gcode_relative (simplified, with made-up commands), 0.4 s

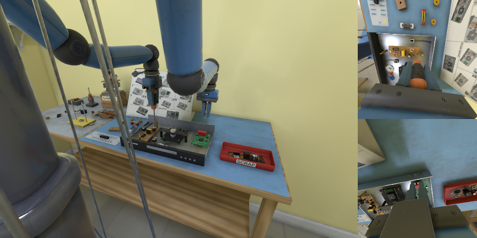R 460 -393 114, 0 0 -100, -42 -91 0, 11. L 505 -134 165, 0 0 -100, 86 -52 0, 29. Base. Camera -272 -214 436, 90 -6 -43, -6 -100 1

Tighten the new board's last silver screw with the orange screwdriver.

T2 G91 G1 X0.4 Y0.4 Z0.6 A0.0 B-0.1 C47.5 S0.1
